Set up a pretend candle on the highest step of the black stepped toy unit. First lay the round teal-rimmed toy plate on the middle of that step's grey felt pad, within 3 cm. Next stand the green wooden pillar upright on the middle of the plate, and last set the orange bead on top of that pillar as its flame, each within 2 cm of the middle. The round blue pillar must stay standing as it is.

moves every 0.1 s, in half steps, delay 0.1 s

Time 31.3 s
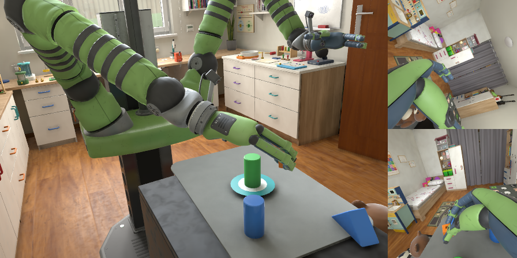C521 R533565379572568513537479409018t515525646i523558644m506557643e407489431 L594525470462491408409486539118t515527641i523390644m506390644e542459570

R441478544
R463502527t502510500
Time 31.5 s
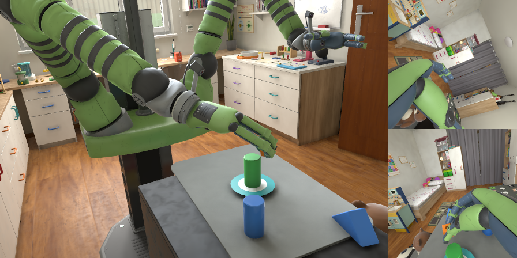C521 R526562384572568513536479409018t515525646i523558644m506557643e400484435 L594525470462491408409486539118t515527641i523390644m506390644e542459570

R480518515
R492524506
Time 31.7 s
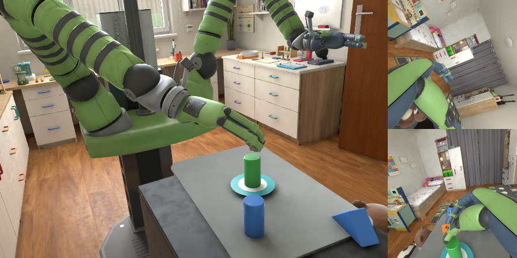C521 R522561387572568513537479409018t515525646i523558644m506557643e397482437 L594525470462491408409486539118t515527641i523390644m506390644e542459570

R496518502
hold
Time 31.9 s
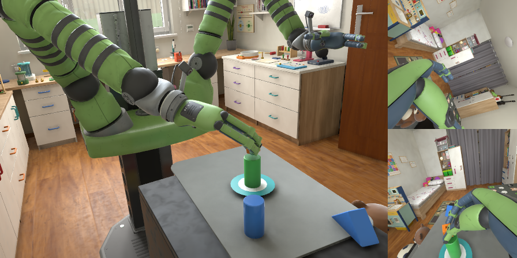C521 R521563388572568514537479409018t515525646i523558644m506557643e397483436 L594525470462491408409486539118t515527641i523390644m506390644e542459570

hold
R498498502
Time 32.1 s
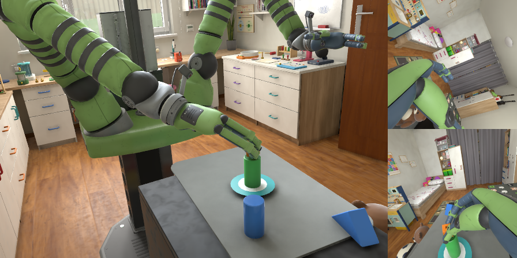C521 R521565388572568514537479409018t515525646i523558644m506557643e397484436 L594525470462491408409486539118t515527641i523390644m506390644e542459570

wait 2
Rt501505500i499496499m500498499
Rt499500500i500499500m500499500
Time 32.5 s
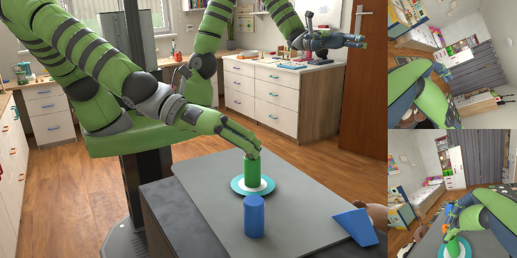C521 R521565388572568514537479409018t515525646i523558644m506557643e396484435 L594525470462491408409486539118t515527641i523390644m506390644e542459570

Rt500499500i500501500m500501500
Rt500498500i500502500m500502500
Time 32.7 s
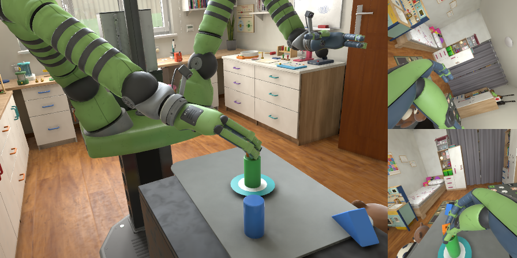C521 R521565388572568514537479409019t515524647i524559644m506557644e396484435 L594525470462491408409486539118t515527641i523390644m506390644e542459570

Rt500498500i500502500m500503500
Rt500497500i500503500m500504500
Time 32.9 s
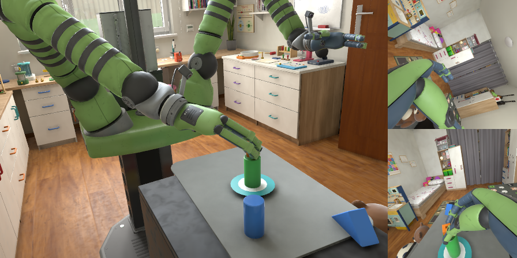C521 R521565388572568514537479409021t515523647i524560644m506559643e396484435 L594525470462491408409486539118t515527641i523390644m506390644e542459570

Rt500491500i500507500m500508500
Rm500507500
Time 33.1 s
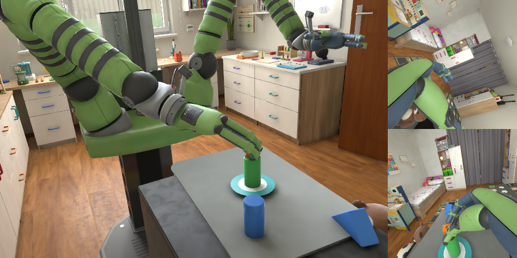C521 R521565388572568514537479409025t515521647i524562644m506561643e396484435 L594525470462491408409486539118t515527641i523390644m506390644e542459570

Rm500505500
hold
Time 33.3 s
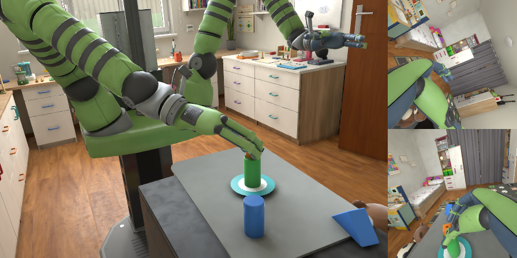C521 R521565388572568514537479409037t515515647i524567644m506567643e396484435 L594525470462491408409486539118t515527641i523390644m506390644e542459570

R494492500
R486484496
R474468491t500495499i500505499m500506500
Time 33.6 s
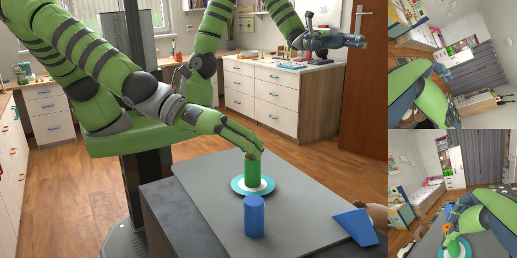C521 R521565388572568514537479409039t515514647i524568644m506568643e396484436 L594525470462491408409486539118t515527641i523390644m506390644e542459570

R462454487t500490499i500510499m500510500
R447442480
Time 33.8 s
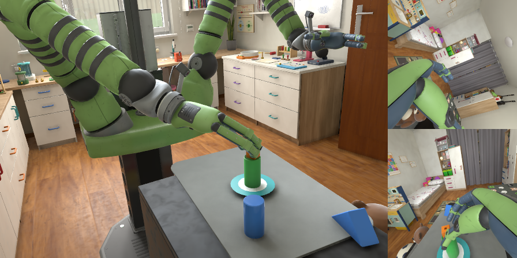C521 R519563387572568514537479409040t515513646i524569644m506569644e395483436 L594525470462491408409486539118t515527641i523390644m506390644e542459570

R433434474
R427434470
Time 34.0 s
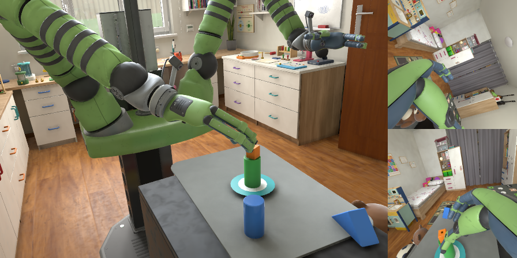C521 R515558385572568514537479409055t515506646i524576643m506576644e390481438 L594525470462491408409486539118t515527641i523390644m506390644e542459570

R427438472
R439448478
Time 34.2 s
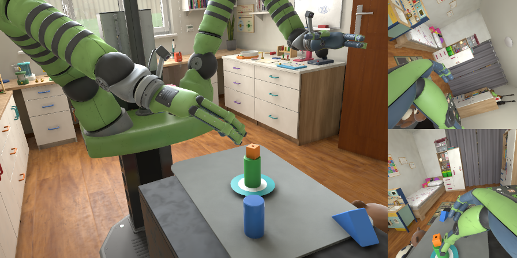C521 R509552383572568513537479409058t515504646i524577643m506577644e384480440 L594525470462491408409486539118t515527641i523390644m506390644e542459570

R453462483
R472476491
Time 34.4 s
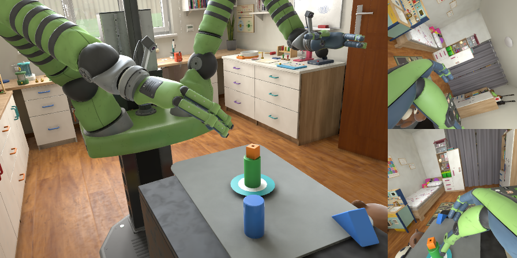C521 R504548381572568513537479409058t515504646i524577643m506577644e378480441 L594525470462491408409486539118t515527641i523390644m506390644e542459570

R484486496
R494494500
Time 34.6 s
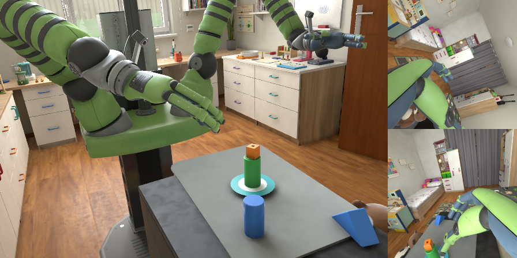C521 R501545379572568514537479409058t515504646i524577643m506577644e375480442 L594525470462491408409486539118t515527641i523390644m506390644e542459570

hold
hold
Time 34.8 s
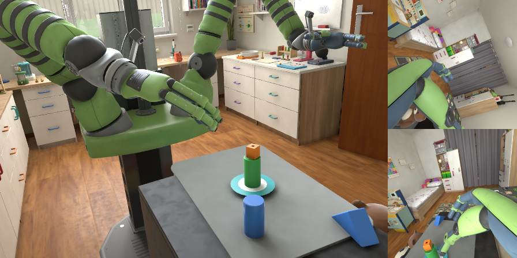C521 R500545379572568514537479409058t515504646i524577643m506577644e374480442 L594525470462491408409486539118t515527641i523390644m506390644e542459570

hold
hold
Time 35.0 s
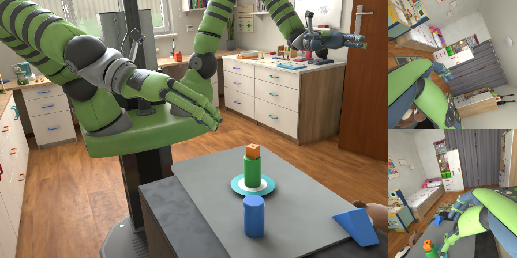C521 R500545379572568514537479409058t515504646i524577643m506577644e374480442 L594525470462491408409486539118t515527641i523390644m506390644e542459570

hold
hold
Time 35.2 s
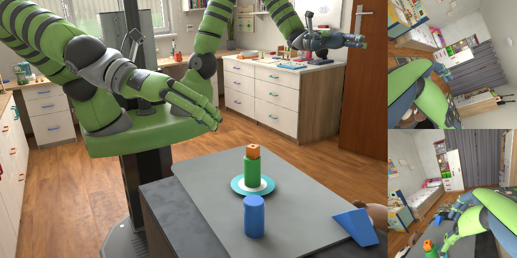C521 R500545379572568514537479409058t515504646i524577643m506577644e374480442 L594525470462491408409486539118t515527641i523390644m506390644e542459570

hold
hold
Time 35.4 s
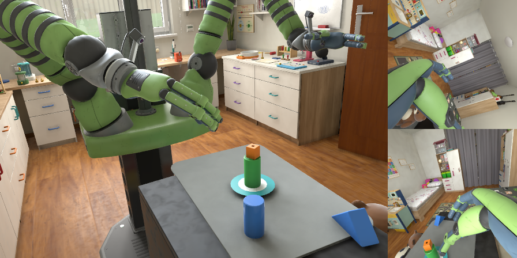C521 R500545379572568514537479409058t515504646i524577643m506577644e374480442 L594525470462491408409486539118t515527641i523390644m506390644e542459570

hold
hold
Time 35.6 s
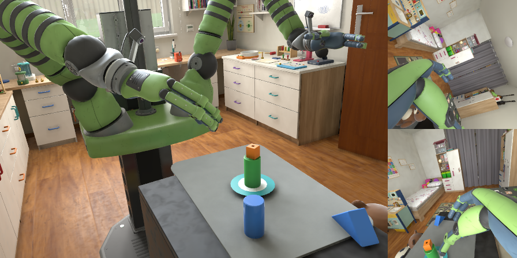C521 R500545379572568514537479409058t515504646i524577643m506577644e374480442 L594525470462491408409486539118t515527641i523390644m506390644e542459570

done
